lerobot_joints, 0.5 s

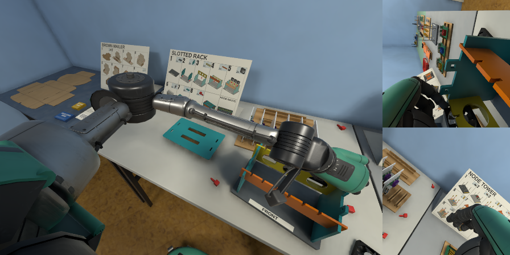R joints 78 104 -38 129 97 -79 29, 380 -357 1129, 0 0 -100, 100 2 0, 96, tips 15 -12 123, 21 106 124, 4 106 125, -13 107 122, -28 104 102. L joints 91 22 -95 113 43 -42 -7, 447 -154 934, 66 -15 -73, 21 98 -1, 31, tips 16 -16 125, 15 -78 125, 6 -46 63, -10 -43 56, -22 -42 51. Torso joints 233. Base. Head 28 37. Camera 136 41 1289, 62 37 -69, 46 -88 -6
{"right_j1.pos": 77.6, "right_j2.pos": 104.3, "right_j3.pos": -37.6, "right_j4.pos": 128.8, "right_j5.pos": 97.4, "right_j6.pos": -79.1, "right_j7.pos": 29.0, "right_grip.pos": 100, "right_thumb_x.pos": 15.0, "right_thumb_y.pos": -12.0, "right_thumb_z.pos": 123.1, "right_index_x.pos": 21.1, "right_index_y.pos": 105.7, "right_index_z.pos": 124.2, "right_middle_x.pos": 4.0, "right_middle_y.pos": 106.3, "right_middle_z.pos": 125.3, "right_ring_x.pos": -12.5, "right_ring_y.pos": 106.7, "right_ring_z.pos": 121.6, "right_little_x.pos": -28.1, "right_little_y.pos": 104.4, "right_little_z.pos": 102.2, "left_j1.pos": 91.0, "left_j2.pos": 22.0, "left_j3.pos": -94.8, "left_j4.pos": 112.7, "left_j5.pos": 42.6, "left_j6.pos": -42.0, "left_j7.pos": -6.8, "left_grip.pos": 32, "left_thumb_x.pos": 16.0, "left_thumb_y.pos": -16.4, "left_thumb_z.pos": 125.0, "left_index_x.pos": 14.6, "left_index_y.pos": -78.4, "left_index_z.pos": 125.4, "left_middle_x.pos": 6.2, "left_middle_y.pos": -45.6, "left_middle_z.pos": 62.5, "left_ring_x.pos": -10.1, "left_ring_y.pos": -43.5, "left_ring_z.pos": 55.8, "left_little_x.pos": -22.0, "left_little_y.pos": -42.1, "left_little_z.pos": 50.9, "t1.pos": 233.2, "forward.pos": 0.0, "left.pos": 0.0, "turn_left.pos": 0.0, "pan.pos": 27.9, "tilt.pos": 36.8}

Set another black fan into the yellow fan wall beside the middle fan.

{"right_j1.pos": 77.6, "right_j2.pos": 104.3, "right_j3.pos": -37.5, "right_j4.pos": 128.8, "right_j5.pos": 97.4, "right_j6.pos": -79.1, "right_j7.pos": 29.0, "right_grip.pos": 100, "right_thumb_x.pos": 14.9, "right_thumb_y.pos": -12.0, "right_thumb_z.pos": 123.1, "right_index_x.pos": 21.1, "right_index_y.pos": 105.6, "right_index_z.pos": 124.3, "right_middle_x.pos": 3.9, "right_middle_y.pos": 106.3, "right_middle_z.pos": 125.3, "right_ring_x.pos": -12.6, "right_ring_y.pos": 106.7, "right_ring_z.pos": 121.6, "right_little_x.pos": -28.2, "right_little_y.pos": 104.3, "right_little_z.pos": 102.2, "left_j1.pos": 91.0, "left_j2.pos": 21.9, "left_j3.pos": -94.8, "left_j4.pos": 112.7, "left_j5.pos": 42.3, "left_j6.pos": -42.2, "left_j7.pos": -6.7, "left_grip.pos": 39, "left_thumb_x.pos": 17.0, "left_thumb_y.pos": -12.7, "left_thumb_z.pos": 124.8, "left_index_x.pos": 14.9, "left_index_y.pos": -82.5, "left_index_z.pos": 125.4, "left_middle_x.pos": 6.2, "left_middle_y.pos": -45.6, "left_middle_z.pos": 62.4, "left_ring_x.pos": -10.2, "left_ring_y.pos": -43.7, "left_ring_z.pos": 55.6, "left_little_x.pos": -21.6, "left_little_y.pos": -42.1, "left_little_z.pos": 51.0, "t1.pos": 233.2, "forward.pos": 0.0, "left.pos": 0.0, "turn_left.pos": 0.0, "pan.pos": 27.9, "tilt.pos": 36.8}
